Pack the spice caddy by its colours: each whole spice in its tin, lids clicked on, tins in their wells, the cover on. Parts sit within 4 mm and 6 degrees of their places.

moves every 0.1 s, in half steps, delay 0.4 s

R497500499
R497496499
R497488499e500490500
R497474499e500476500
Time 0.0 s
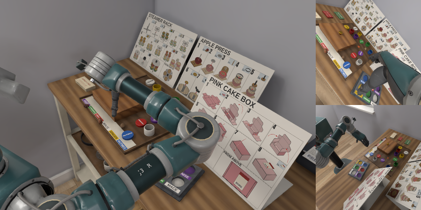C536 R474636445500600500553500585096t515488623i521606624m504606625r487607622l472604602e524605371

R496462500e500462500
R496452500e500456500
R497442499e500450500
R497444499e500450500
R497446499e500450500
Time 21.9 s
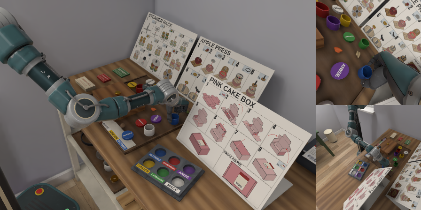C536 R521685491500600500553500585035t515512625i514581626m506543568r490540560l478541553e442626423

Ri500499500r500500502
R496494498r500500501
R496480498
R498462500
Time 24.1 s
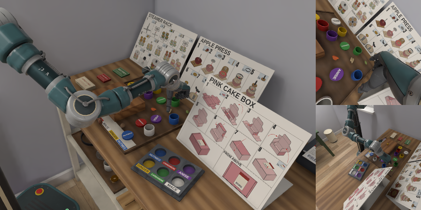C536 R521667490500600500553500585068t515490623i515603625m506543574r490540566l479539560e445620418

R503502506500506500500t500508502i500497501
R511506513500516500500t500513501i500491501
R524516524500532500500t500515500i500488501
R533524531500544498500t500511496i500488497
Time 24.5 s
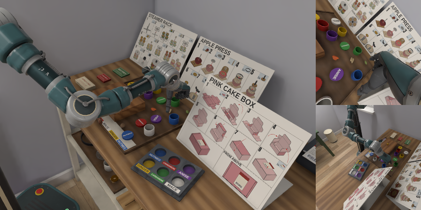C536 R521667490500600500553500585072t515488623i515605624m506543574r490540566l479539560e445620418

R542530540500554498500t500510490i500488490
R544532542500558498500t501511484i501487483
R544532544500558498500t501510486i501490486
R540528540500552498500t501511492i501491493
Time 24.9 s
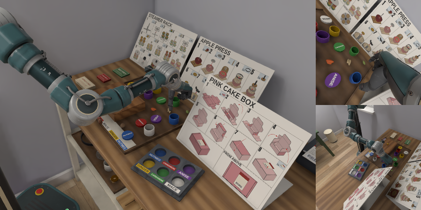C536 R525669494499600500565500576051t515502624i515593625m506543574r490540566l479539560e446621421

R529520529500540498500t501510497i501490498
R518512518498526498500t500505500i500495500
R507504507498514498500t500501500i501496500
Ri500498500
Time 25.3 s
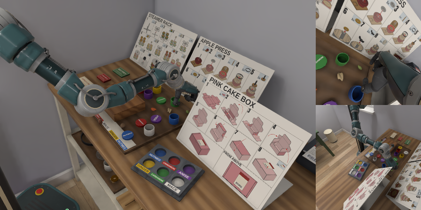C536 R535677503499600500591500542026t516518607i516575608m506543574r490540566l479539560e448626441

R496498500t500500499
Rt500502500
Rt500502499i500497499m500500499r500500499l500500499
R498504500t501504500i500499500m500501500r500500501l501500500
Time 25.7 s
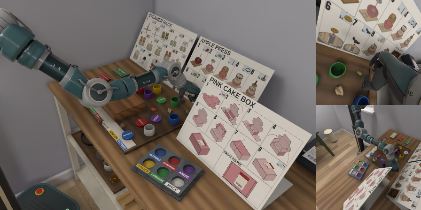C536 R538678506500600500595500531018t517523607i517568608m506543574r490540566l479539560e448626447

R496514500500504500500t500502500i500498500r500500499
R496532500500508500500i500501500m500500501r500500501l500500501
R494550501500512500500i500499500r500500499
R494558501500512500500t500501500i500501500r500500501
R496552502
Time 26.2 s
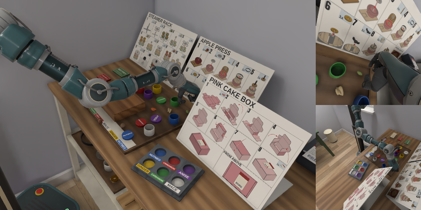C536 R538679506500600500595500531014t517526606i517566607m506544574r490540566l479539559e448627448

R496540500500504498500
R498526498
R496516500
R496506500
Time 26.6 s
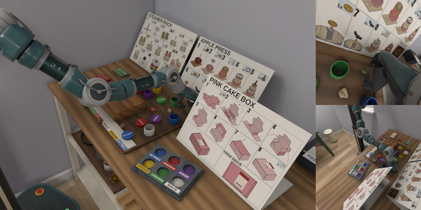C536 R538689506500600500597501523013t517527606i517567608m506543575r490540566l479539560e446628453

hold
Ri500500501
hold
Rt501502500i500498501
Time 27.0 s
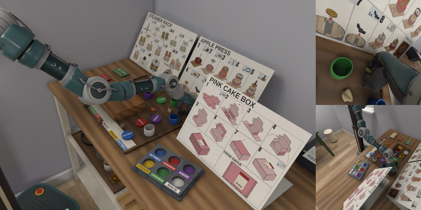C536 R538695506500600500597500522013t517527606i517567607m506543575r490540567l479539560e446628455

Rt500505500i500495500
Rt500504500
Rt500503500i500495500
Ri500496501
Rt500501500i500496501
Rt500502500i500496500
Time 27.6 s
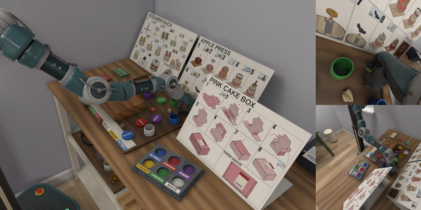C536 R538695506500600500597500522007t517531606i518563607m506543575r490540567l479539560e446628455

Rt500503500i500495500
Rt500504500
Rt500500499i500499499m500500499r500500499l500500499
R496498498t501502498i501498498m500500497r500500497l501500497
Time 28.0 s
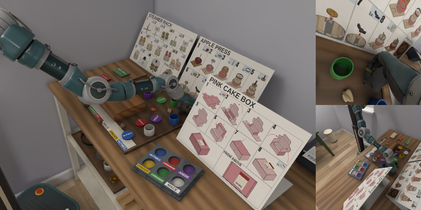C536 R538695507501600500597499522003t517533606i518559608m506543575r490540567l479539560e446628455

R496486498
R492468503i500498500m500500497r500500497l501500497
R478444522m500500497r500500497
R460430544t500501500m500500497l500501498
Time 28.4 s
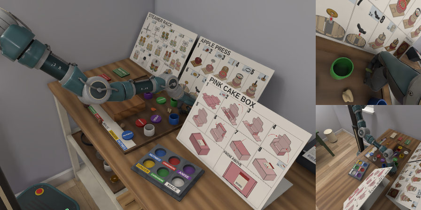C536 R538695506500600500597500522002t517534606i519557607m506543573r490540565l479539559e446628455

R446426563r500501498
R439432568
R450448555t500503499
R466466537
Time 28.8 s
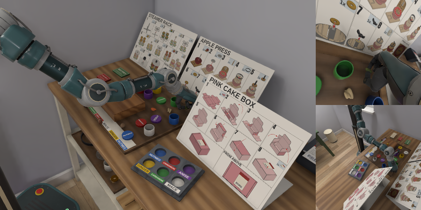C536 R534686510501600500597499522001t518534606i518557608m507544569r490540562l479539556e445630452

R482484516i500497499m500500499
R493492505
hold
hold
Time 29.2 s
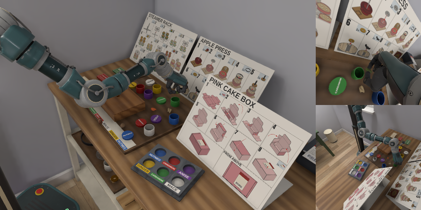C536 R525675522501600500597499522001t517534606i518557608m507543568r490541561l479540555e443632455

hold
R496510500
R496524500
R496542500
R498548498
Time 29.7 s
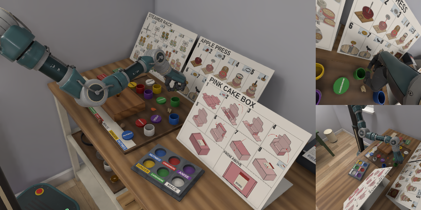C536 R524674522500600500597500522001t517534606i518557608m507543568r490541561l479540555e443631455

R498542500
R496528500
R496512500
hold
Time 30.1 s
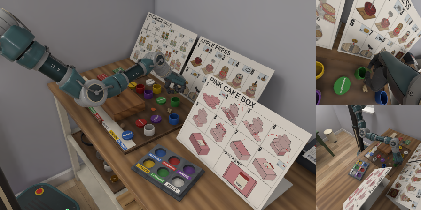C536 R524679522500600500597500522001t517534606i518557608m507543568r490541561l479540555e442632456

hold
R498496500t500502499i500498499
Rt500501500i500499500
Rt500499500i500501500
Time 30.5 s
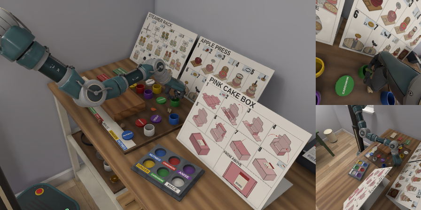C536 R524686522500600500597500522001t517534606i518557608m507543568r490541561l479540555e441633457

Rt500499500
Rt500498500i500502500
R498494498t500497500i499503500
R496480496t500494500i499507500m500500501r500500501l500500501
R491466489500502500500t500491500i499512499m500500504r500500502l500500502
R476464461500508500500t500492501m500500505
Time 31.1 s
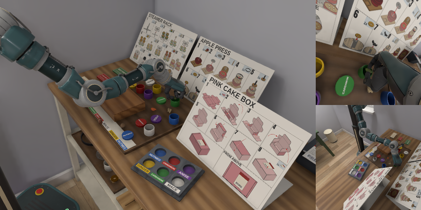C536 R524686522500600500597500522003t517533607i518558608m507543568r490541561l479540555e441633457

R460472434500512500500t499496500m500500504r500500502l500500502
R459482430500512500500m500500503r500500502l500500502
R471488449500508500500t500500499r500500502
R484496476r500500502
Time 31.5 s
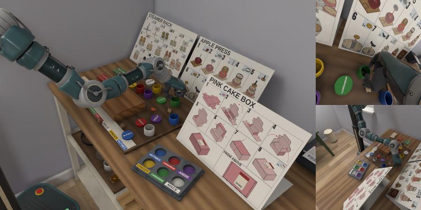C536 R524681521500600500598500521016t517525607i517568608m507543570r490541562l479540556e440634453

R493500493500502502500l500499501
Rr500499501
hold
hold
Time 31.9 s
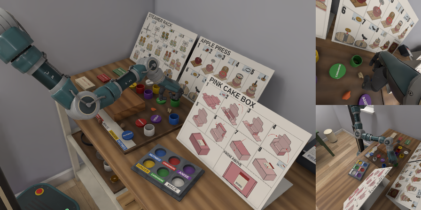C536 R517678510501600500599499515019t516523606i517571607m507543574r490541564l478540558e437637443

R496508498500502500500
R496524500500506500500
R498546500500510500500
R498556500500512498500
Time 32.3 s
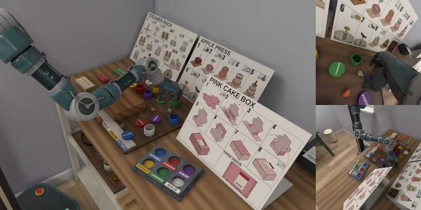C536 R517678509500600500599500514019t517523606i517571607m507543574r490540566l478539559e437637443

R498556500500510498500
R496546500500506498500
R498532500
R498524500
